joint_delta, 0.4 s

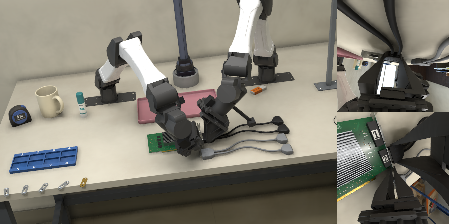R joints 25 51 63 56 57 30, 441 -1 20, -9 56 -82, 8 83 55, 6. L joints 28 25 105 24 52 -53, 408 29 14, 1 -71 -71, 100 1 0, 39. Camera 1704 -108 916, -85 1 -52, 8 99 -10

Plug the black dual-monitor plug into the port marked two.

R512529432559527482494 L500506481533506481490
